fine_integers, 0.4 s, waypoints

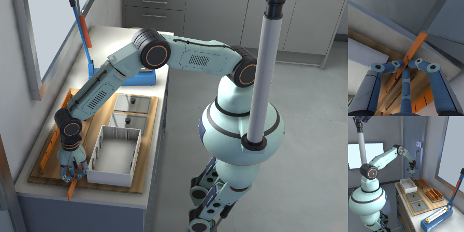R 548 304 61, 2 0 -100, 100 -3 2, 11, tips 0 -14 145, 12 7 145, -11 6 145. Base. Camera 200 1283 1184, 1 -77 -64, -100 -7 7
54766,30410,6114,22464,21776,306,1055,0,-1353,14521,1201,709,14492,-1053,644,14506,0,0,0

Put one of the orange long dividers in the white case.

54744,30440,6114,22457,21783,300,1247,0,-1575,14640,885,527,14638,-1322,780,14634,-10,1,0
